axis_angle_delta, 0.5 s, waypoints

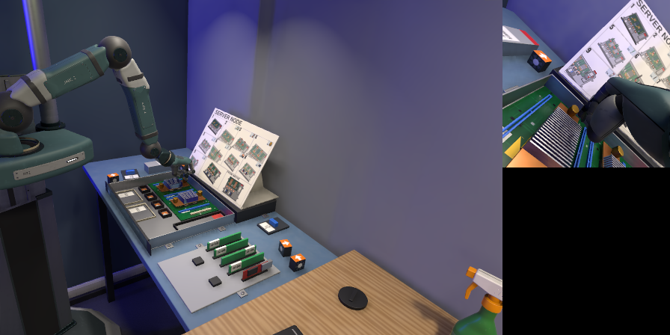R 224 549 899, 8 25 -97, 30 92 26, 0, tips 21 44 80, 17 47 124, 6 44 75. Base. Camera 1091 -449 1548, -45 80 -40, 85 52 9

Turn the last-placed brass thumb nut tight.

position: -2.8 1.2 0.6; rotation: 0.05 0.00 1.00 2.9; thumb: 0.1 0.1 0.0; index: 0.0 -0.1 0.0; middle: 0.0 0.0 0.0
base: 0.0 0.0 0.0
